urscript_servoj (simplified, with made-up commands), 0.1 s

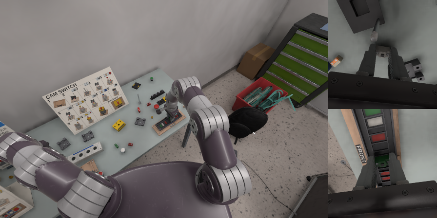R joints -9 65 22 66 0 27 70, 515 -116 41, 0 0 -100, 87 49 0, 27. L joints 57 86 5 46 0 43 -142, 348 633 24, 0 0 -100, 100 10 0, 27. Torso joints 886. Base. Camera 15 -6 890, 56 -7 -82, -12 -99 0
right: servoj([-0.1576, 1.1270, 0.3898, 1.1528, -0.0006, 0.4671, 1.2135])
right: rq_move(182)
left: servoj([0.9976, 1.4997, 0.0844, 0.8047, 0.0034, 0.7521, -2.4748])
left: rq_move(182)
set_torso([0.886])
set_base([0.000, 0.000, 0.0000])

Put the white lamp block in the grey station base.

right: servoj([-0.1593, 1.1351, 0.3915, 1.1477, -0.0009, 0.4601, 1.2152])
right: rq_move(254)
left: rq_move(255)
set_base([0.000, 0.000, -0.0003])
